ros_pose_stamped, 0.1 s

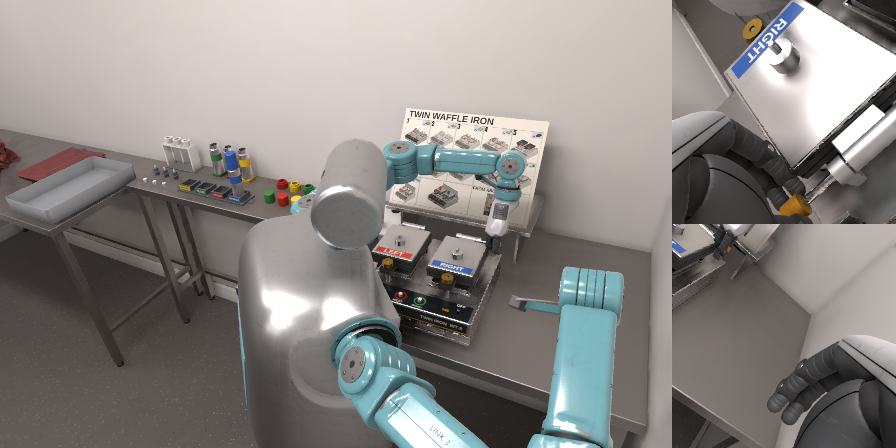R 400 -263 292, 0 0 -100, 77 64 0, 34, tips 15 22 125, 23 71 126, 6 71 125. L 548 208 147, 25 23 -94, 63 70 34, 13, tips 15 -32 124, 24 -61 126, 6 -61 126. Base. Camera -55 -711 909, 16 83 -54, 97 -24 -9
right_pose: {position: {x: 0.3998, y: -0.2627, z: 0.2922}, orientation: {x: 0.422, y: 0.906, z: 0.000, w: 0.002}}
right_gripper: {position: 0.0343}
right_thumb: {thumb_x: 0.0154, thumb_y: 0.0218, thumb_z: 0.1245}
right_index: {index_x: 0.0235, index_y: 0.0710, index_z: 0.1260}
right_middle: {middle_x: 0.0064, middle_y: 0.0713, middle_z: 0.1254}
left_pose: {position: {x: 0.5483, y: 0.2076, z: 0.1473}, orientation: {x: 0.358, y: 0.918, z: 0.154, w: 0.078}}
left_gripper: {position: 0.0133}
left_thumb: {thumb_x: 0.0150, thumb_y: -0.0324, thumb_z: 0.1244}
left_index: {index_x: 0.0235, index_y: -0.0607, index_z: 0.1257}
left_middle: {middle_x: 0.0062, middle_y: -0.0607, middle_z: 0.1256}
base: {forward: 0.0000, left: 0.0000, turn_left: 0.000}

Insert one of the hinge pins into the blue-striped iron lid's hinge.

right_pose: {position: {x: 0.3995, y: -0.2624, z: 0.2924}, orientation: {x: 0.422, y: 0.906, z: 0.000, w: 0.002}}
right_gripper: {position: 0.0344}
right_thumb: {thumb_x: 0.0155, thumb_y: 0.0217, thumb_z: 0.1245}
right_middle: {middle_x: 0.0064, middle_y: 0.0712, middle_z: 0.1254}
left_pose: {position: {x: 0.5475, y: 0.2086, z: 0.1473}, orientation: {x: 0.359, y: 0.917, z: 0.154, w: 0.077}}
left_gripper: {position: 0.0152}
left_thumb: {thumb_x: 0.0150, thumb_y: -0.0318, thumb_z: 0.1243}
left_index: {index_x: 0.0235, index_y: -0.0627, index_z: 0.1257}
left_middle: {middle_x: 0.0065, middle_y: -0.0616, middle_z: 0.1255}
